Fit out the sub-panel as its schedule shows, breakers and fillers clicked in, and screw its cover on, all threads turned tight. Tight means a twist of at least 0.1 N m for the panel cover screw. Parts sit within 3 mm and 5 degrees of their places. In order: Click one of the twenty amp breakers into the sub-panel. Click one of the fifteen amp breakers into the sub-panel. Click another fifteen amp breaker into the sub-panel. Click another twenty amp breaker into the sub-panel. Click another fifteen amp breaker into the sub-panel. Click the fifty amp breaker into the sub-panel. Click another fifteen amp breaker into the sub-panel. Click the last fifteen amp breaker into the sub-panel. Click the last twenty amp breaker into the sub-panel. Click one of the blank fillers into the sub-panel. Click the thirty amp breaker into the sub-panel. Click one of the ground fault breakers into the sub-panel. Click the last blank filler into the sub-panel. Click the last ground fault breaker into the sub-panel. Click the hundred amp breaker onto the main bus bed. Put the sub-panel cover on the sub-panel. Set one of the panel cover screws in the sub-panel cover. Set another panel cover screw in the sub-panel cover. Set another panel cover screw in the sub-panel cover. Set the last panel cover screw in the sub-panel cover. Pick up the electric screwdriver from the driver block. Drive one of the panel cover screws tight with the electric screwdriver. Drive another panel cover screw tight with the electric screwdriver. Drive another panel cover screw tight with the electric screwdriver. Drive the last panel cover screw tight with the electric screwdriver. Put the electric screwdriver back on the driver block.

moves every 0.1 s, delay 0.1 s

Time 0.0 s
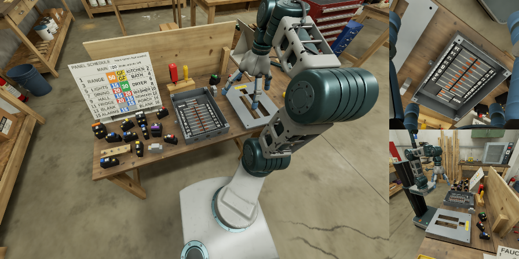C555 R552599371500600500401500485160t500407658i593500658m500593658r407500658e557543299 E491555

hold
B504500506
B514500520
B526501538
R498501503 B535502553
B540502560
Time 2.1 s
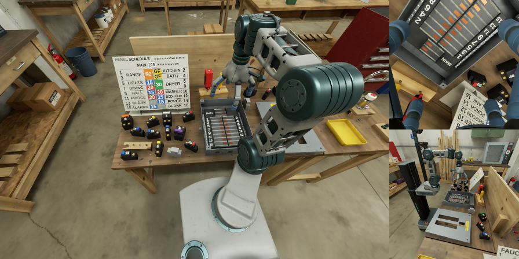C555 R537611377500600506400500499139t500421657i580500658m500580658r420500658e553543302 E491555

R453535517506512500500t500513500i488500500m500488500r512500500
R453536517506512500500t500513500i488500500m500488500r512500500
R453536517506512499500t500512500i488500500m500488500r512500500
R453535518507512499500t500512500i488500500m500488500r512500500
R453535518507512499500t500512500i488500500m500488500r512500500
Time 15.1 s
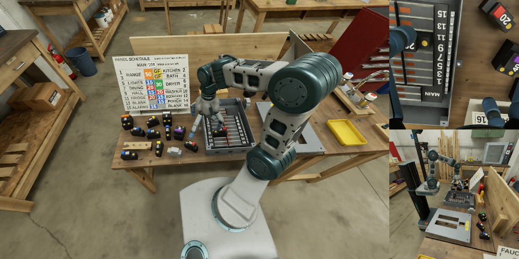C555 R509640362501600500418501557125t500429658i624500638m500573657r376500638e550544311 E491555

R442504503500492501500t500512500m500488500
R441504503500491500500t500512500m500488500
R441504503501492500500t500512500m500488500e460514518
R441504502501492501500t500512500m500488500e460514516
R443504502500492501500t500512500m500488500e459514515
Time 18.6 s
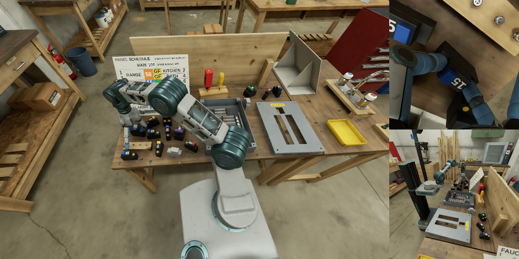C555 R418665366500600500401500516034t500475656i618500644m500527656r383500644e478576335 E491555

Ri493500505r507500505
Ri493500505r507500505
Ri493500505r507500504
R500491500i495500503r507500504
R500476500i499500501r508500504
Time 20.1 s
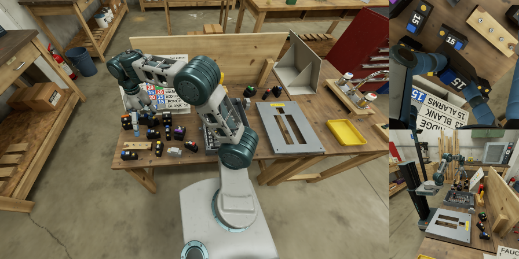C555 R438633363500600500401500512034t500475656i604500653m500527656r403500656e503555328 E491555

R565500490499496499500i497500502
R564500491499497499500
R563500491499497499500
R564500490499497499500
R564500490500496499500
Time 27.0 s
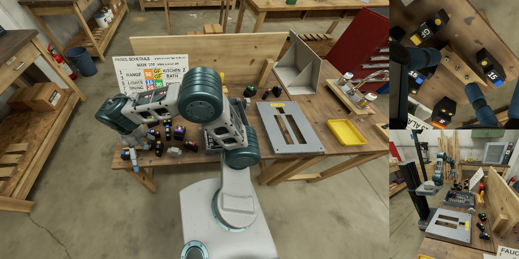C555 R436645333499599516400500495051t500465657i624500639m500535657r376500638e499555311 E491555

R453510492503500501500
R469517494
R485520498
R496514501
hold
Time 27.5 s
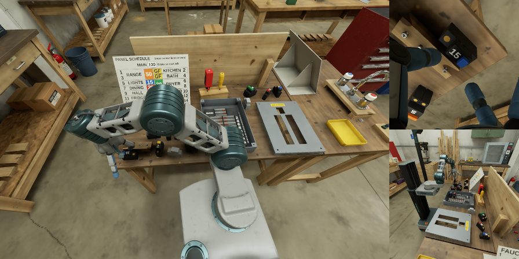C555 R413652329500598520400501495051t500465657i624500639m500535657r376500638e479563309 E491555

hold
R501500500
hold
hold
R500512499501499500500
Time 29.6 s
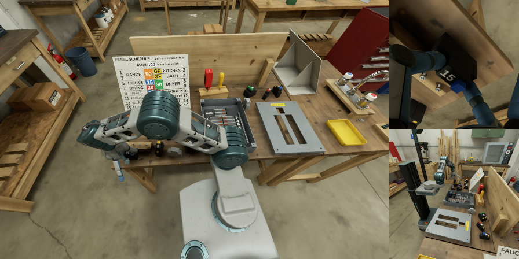C555 R413664329499598521400500494036t500472657i621500641m500527657r378500640e476567309 E491555

Rt500508497m500489496r503500503
Ri498500502m500488495r503500502
R500492500t500509497i498500502m500487495r503500502
R500477500t500510496i496500503m500486494r504500503
R502463501499501500500t500509497i495500504m500487495r507500505e512488500
R506454502499504500500i494500504r507500505e515485500
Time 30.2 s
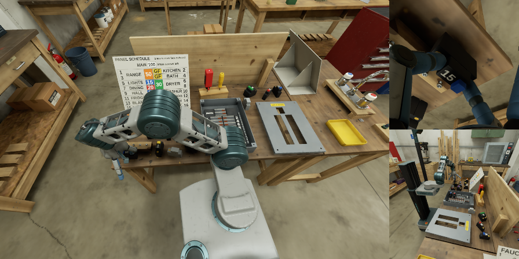C555 R413660329499598521400500494035t500473657i617500644m500527657r384500644e478566309 E491555

R516458505499512500500t500510496i493500505m500484493r507500505e519484501
R530468509499523501500t500512495i494500504m500480491r507500505e526485504
R542482514498531501500t500513494i494500504m500479490r507500504
R546490516498534501500m500478490r504500502
R547495516498534501500t500514494m500477489
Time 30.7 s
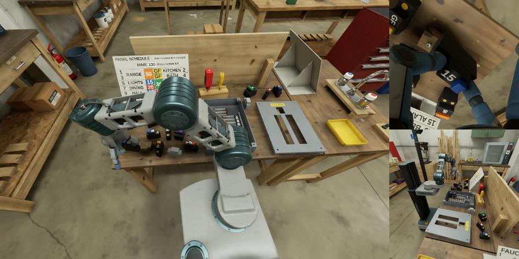C555 R424642333503598518403498524034t500473657i608500651m500527657r394500652e490558311 E491555

R547496515498535500500t500515494i499500500m500476488r502500501
R548496516498535500500t500515493m500475487r503500501
R547496516499535500500t500516493i499500500m500474487
R547495516499535500500t500517492i496500502m500473485r503500501
R547495515499535500500i494500503m500472485r502500501
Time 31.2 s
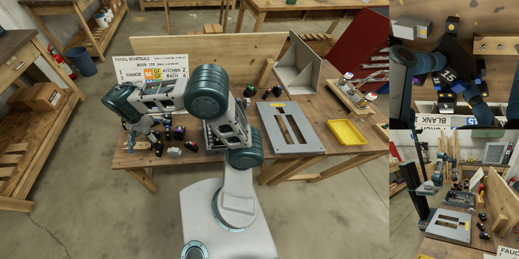C555 R449640341511599511436498577034t500474656i605500652m500527657r399500654e507553315 E491555

R547496516499535500500t500518491i494500503m500471484r502500501
R547496516499535500500
R547496516499535500500i497500501r502500501
R548495516499535500500
R547495516499535500500
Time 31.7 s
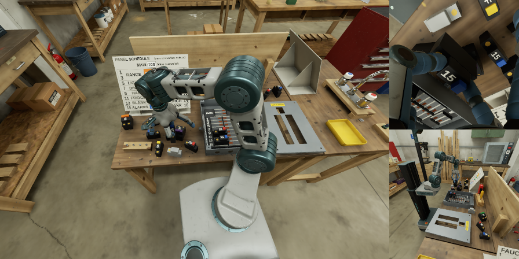C555 R472638348514599503489499599033t500474656i599500655m500527657r401500655e525550317 E491555

R547496516499535499500
R547496516499535499500
R547495516499535499500e528500500
R548496516499535498500e527502499
R548496516499535498500
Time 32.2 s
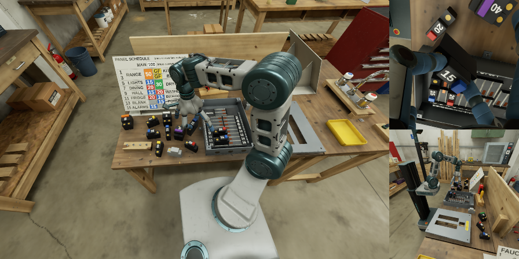C555 R499636357513599491556500583033t500474656i598500655m500527657r402500655e541548316 E491555

R547496516499535498500
R547496516499535499500
R547498515498534499500
R545501514498533499500
R535508512498526499500
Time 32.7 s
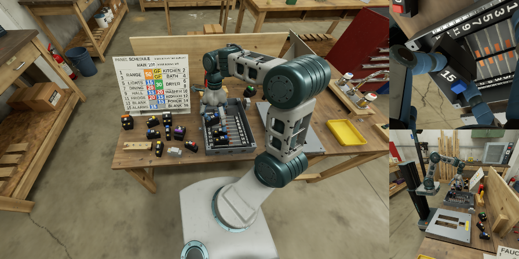C555 R522634364507598483592500538033t500474656i598500655m500527657r402500655e554548317 E491555

R521518507499516500500
R509519503499507500500
R502511501
hold
hold
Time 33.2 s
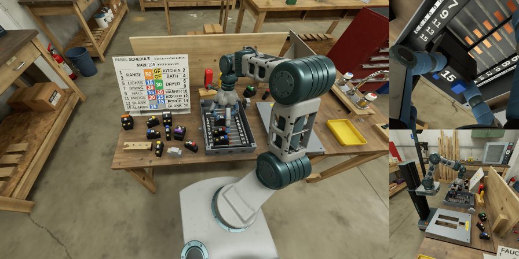C555 R534641368501598478600500506033t500474656i598500655m500527657r402500655e558550320 E491555

hold
R500510500
R500521500501500499500
R500527500
R500526500
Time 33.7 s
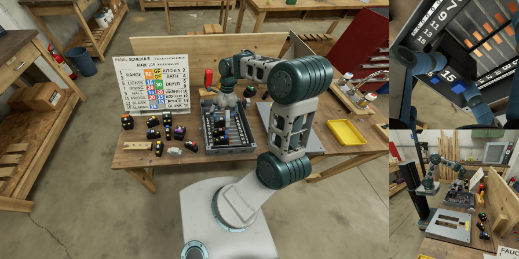C555 R534644368502598479600500506033t500474656i598500655m500527657r402500655e557551321 E491555

R500524500
R500520500
R499517500
R500514499
R500508500
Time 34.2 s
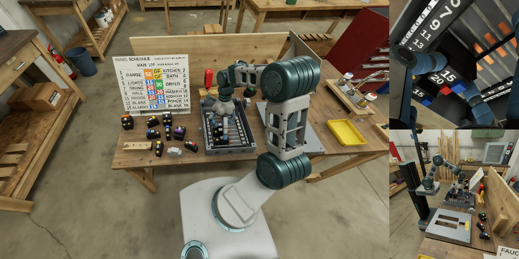C555 R534657368502598479600499506033t500474656i598500655m500527657r402500655e555554326 E491555

hold
hold
Rt500517493
hold
R500505500t500526486i501500500m500459472r499500500e501505501
R500513500t500531482m500453464
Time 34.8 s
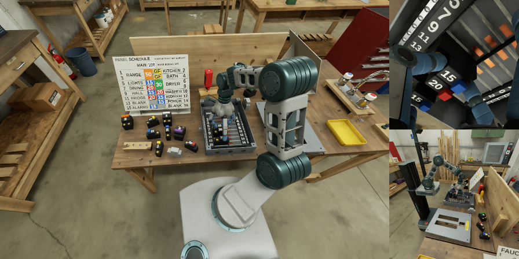C555 R534659368502598479600499506033t500474656i598500655m500527657r402500655e555554327 E491555

R500516500t500531481m500452463r501500500
R500516500t500532481i499500501m500453465
hold
hold
R500505500499500500500
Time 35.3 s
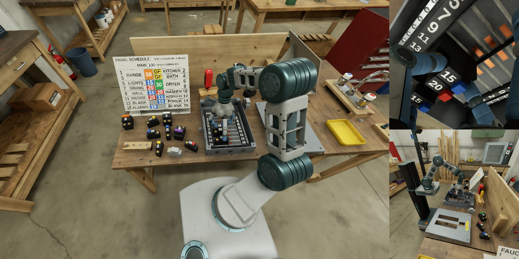C555 R534660369503598480600499506032t500475655i598500656m500526656r403500655e555555327 E491555

R500497500
R500495500
R500495500
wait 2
R499498500t500517492m500473486
R500499500t500500499m500500499
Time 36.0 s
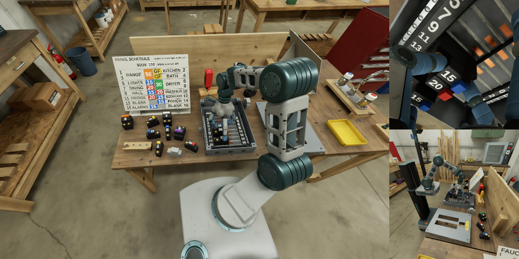C555 R534659368503598479600499506033t500475656i598500656m500526656r403500655e555555326 E491555

R499500500t500498500m500502500
R499498500t500496500m500504500
R500488500t500494501i508500496m500505500r492500496
R500475499t500494501i515500491m500505500r483500491
R499466499500498500500t500495501i518500488r484500491
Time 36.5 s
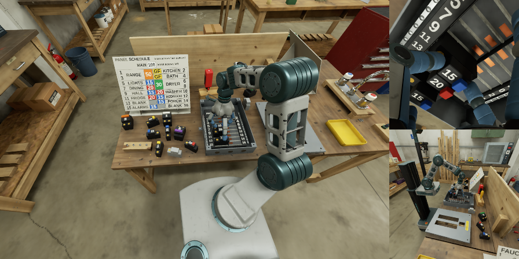C555 R534657368502598480600499506042t500470656i599500656m500531657r401500655e555554325 E491555

R497465498500495500500i517500488r484500489
R491476495499485500500i512500491r488500491
R485490490499474500500i508500494r491500493
R481498488500467499500i504500496
R481501487500466499500r498500498
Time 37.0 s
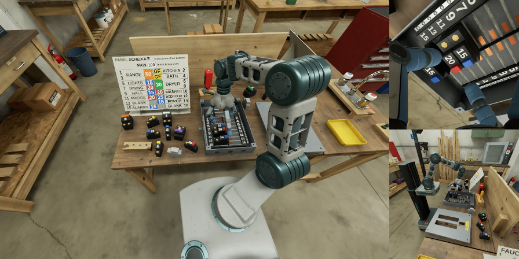C555 R531644366506598481596499527051t500465657i621500641m500535657r379500640e555550319 E491555

R481501488500466500500i501500499r499500499
R480502488499466500500i501500499r499500499
R480501488499466500500
R481501487500466500500
R481501487500466500500
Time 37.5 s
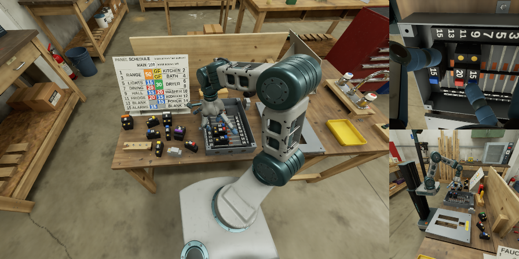C555 R521644360517598488562499578051t500465657i624500638m500535657r376500638e548548316 E491555

R481501487500466500500
R481501488500466500500
R482502488500467500500e495501491
R482501488500467500500
R481501487499466500500
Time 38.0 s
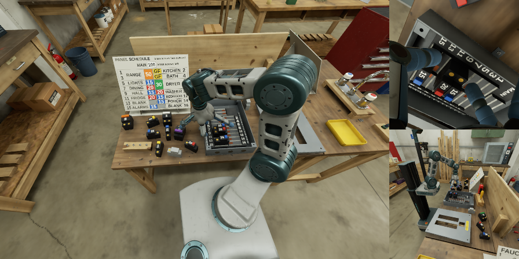C555 R511645353521598500505499600051t500465657i624500638m500535657r376500638e544547311 E491555

R481501487499466500500
R481502488500466500500
R482501488500467500500
R482501487500467500500
R483504488500468500500
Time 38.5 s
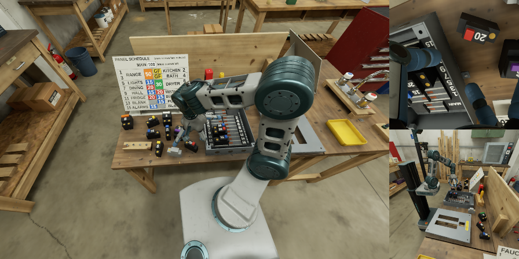C555 R501645347517598512445500584051t500465657i624500638m500535657r376500638e543546308 E491555

R485509489500471500500
R489517492500479500500
R493522496500488500500
R498516498
hold
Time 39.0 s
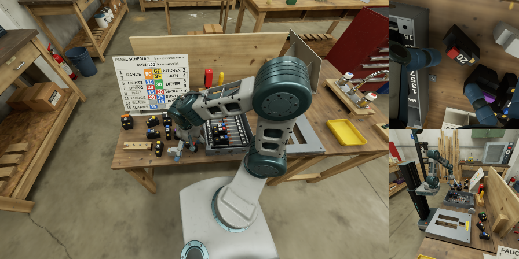C555 R494652343511598518415500552051t500465657i624500638m500535657r376500638e540546307 E491555

hold
hold
hold
R500512501
R500524502
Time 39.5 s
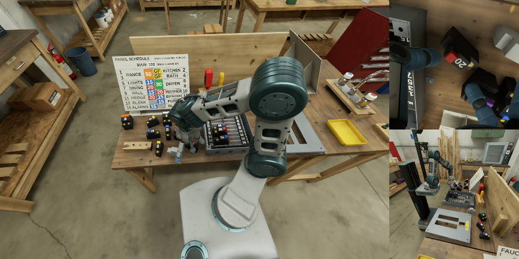C555 R494653343511598518414500552051t500465657i624500638m500535657r376500638e539546307 E491555

R500527501
R501522500
R501513500
hold
hold
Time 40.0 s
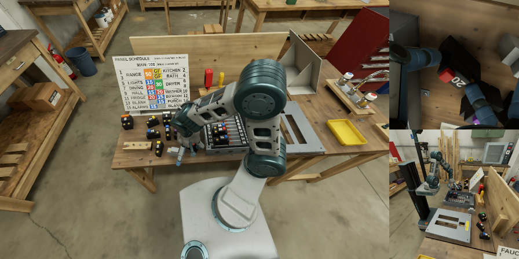C555 R494664343511598518415500552051t500465657i624500638m500535657r376500638e532549310 E491555

hold
Rt500505501m500495501
Rt500511501m500489501
Rt500511500m500489500
Rt500504498i499500501m500493497r501500500
Ri498500502r502500502
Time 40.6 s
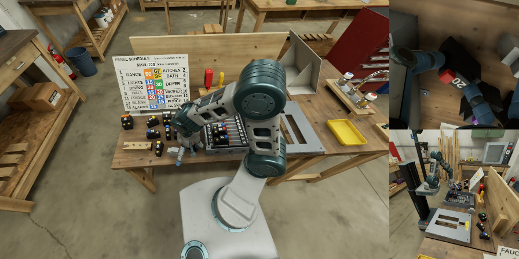C555 R494664343511598518415500552039t500471659i624500638m500530659r376500638e532549310 E491555

Rt500508497i497500503m500489496r504500504
Rt500510498i496500504m500488497r507500505
Rt500510497i494500505m500488496r507500506
Ri493500506m500486495r507500505
Rt500510496i493500505m500484494r507500505
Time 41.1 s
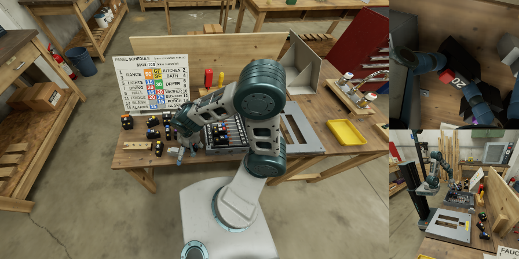C555 R494664343511598518415500552035t500474658i619500642m500528658r383500644e532549310 E491555

R500498500i493500505r507500505
R500486500i494500504r507500505
R500472500500499500500i493500505r507500505
R503460502i493500505m500483493r506500504
R508455506500497500500t500511495i495500503m500482492r503500502
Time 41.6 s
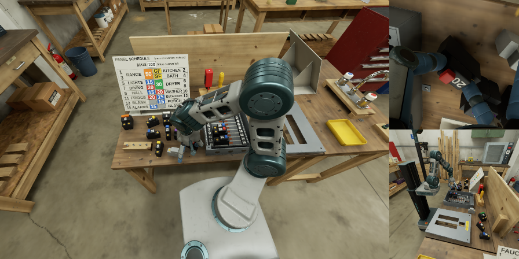C555 R494658343510598518414500551035t500474657i609500650m500528658r393500651e536547309 E491555

R519460515500492499500t500513494i500500499m500479490r500500499
R532469524500487499500t500515494i502500499m500476489r499500499
R541479531500483499500t500515493i498500501m500474487r501500500
R546486535500481500500t500516493m500473487r504500502
R548489536500480500500t500517492i499500500m500472486
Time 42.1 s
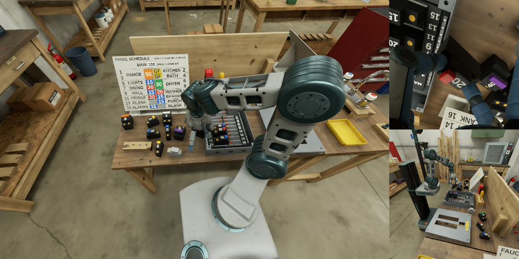C555 R504641350508598519408500538034t500474657i607500651m500528658r395500652e554543303 E491555

R548489537501479500500i500500499m500471485
R545492535501480499500t500518491i499500500m500470484r502500501
R541497532501482499500t500519491i496500502m500469483r502500501
R528508522501488500500t500520491i495500503m500468483r502500501
R515516511501494500500
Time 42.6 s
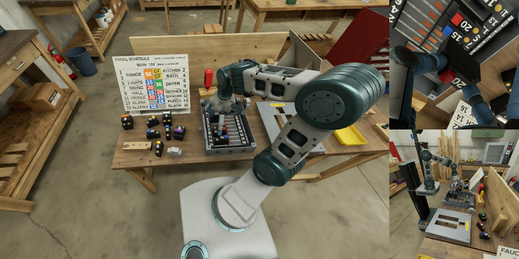C555 R530636371500598521400500500033t500475657i603500653m500527658r399500654e562543300 E491555

R505514503i497500502m500468482r502500501
hold
hold
hold
R500509501497499500500
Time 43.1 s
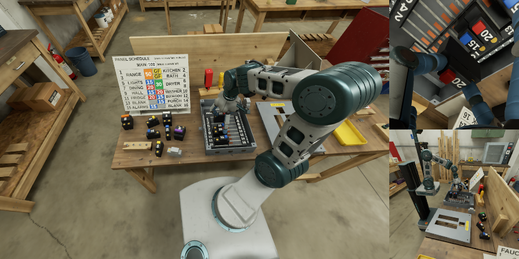C555 R534641374499598521400500495033t500475657i598500656m500527658r401500655e562543302 E491555

R500518502494499501500
R500518503490499501500
R500512502487500500500
R500509501486500499500e494510528
R500509502486500499500
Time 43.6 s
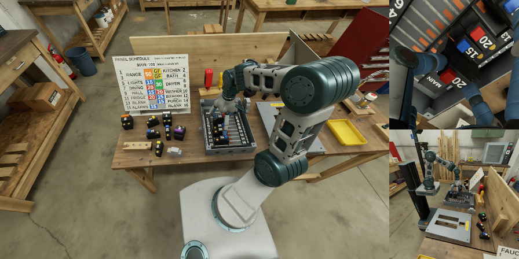C555 R534647374498600508400498494033t500475657i598500656m500527658r402500656e559545311 E491555

R501509501486500499500
R500510501485500499500
R500510501485499499500
R500510501485500499500
R500510501486500499500
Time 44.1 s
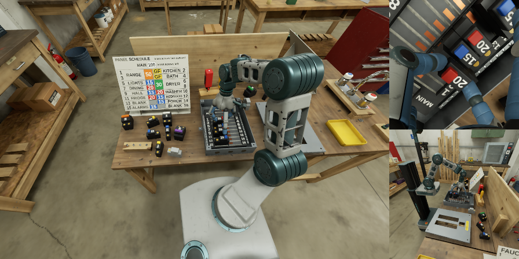C555 R534652375500599485400499494033t500475657i598500656m500527658r402500656e555552327 E491555

R500509500487500499500
R500505499492500499500
R500502499496500500500
R500500498
hold
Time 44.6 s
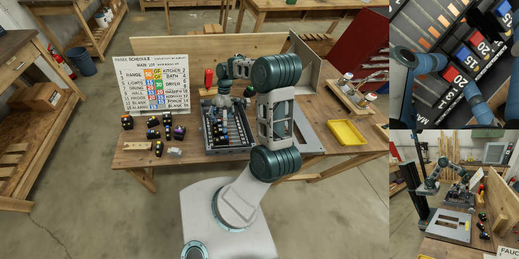C555 R534656375501594466400499494033t500475657i598500656m500527658r402500656e553558338 E491555

hold
R500501497503500500500
R500503496506500500500
R501507496505500500500
R500510498
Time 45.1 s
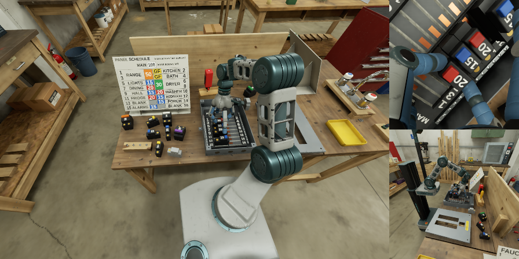C555 R534656375501596470400499494033t500475657i598500656m500527658r402500656e553557336 E491555

R500508498
hold
R500502499
R500502499
hold
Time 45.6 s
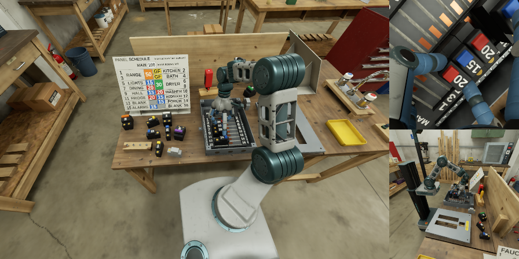C555 R534659374501596472400499494033t500475657i598500656m500527658r402500656e553557335 E491555

R500506499t500528484i502500499m500456470
R500513499t500533480i501500499m500450462
R500516499m500450461
R500516498t500534479m500450462r501500500
Ri498500501
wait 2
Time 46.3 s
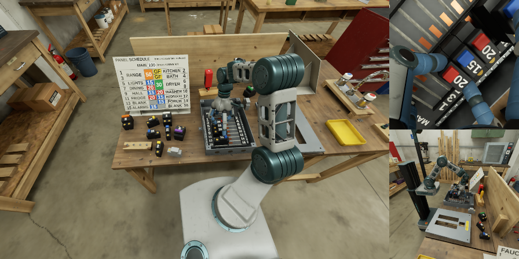C555 R534659375500596473400498494032t500475656i598500656m500527657r403500656e553557337 E491555

R500505499
R500496498
R500494498
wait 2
R500497499t500526485m500459474
R499499499t500509496m500485494
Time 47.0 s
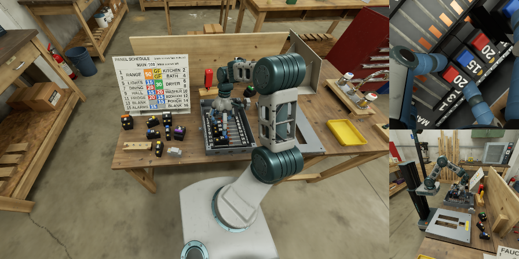C555 R534659374500596472400499494032t500475656i597500656m500527658r403500656e553556335 E491555

Rt500499500m500501500
R500497499t500497500m500503500
R500486499t500496500m500505500
R499474500t500492500i513500493m500508499r488500493
R496465500501500500500i515500491r485500492
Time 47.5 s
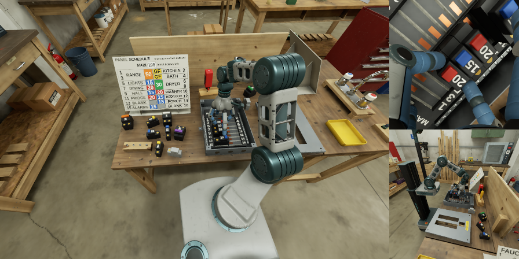C555 R534657374501596472400499494040t500471657i597500656m500530658r403500656e553556334 E491555

R489464499502500500500i515500491m500503500r481500488
R469477495504499500500i514500490r485500489
R448492492507499500500i512500490r489500491
R437501491509498500500i509500492r493500495
R436502490509498501500
